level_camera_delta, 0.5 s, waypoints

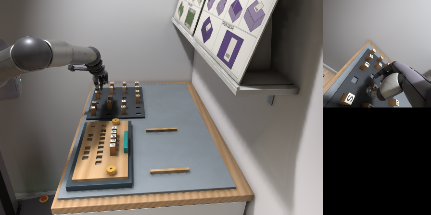R -256 457 1024, -1 100 0, 12 0 99, 16, tips 13 19 104, 13 60 105, 6 36 62, -9 34 55. Base. Camera 552, 1 47 88, 100 -3 0

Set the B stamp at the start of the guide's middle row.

R464507613500454500499t500500500i500500500m499500499r500500500 B500500500
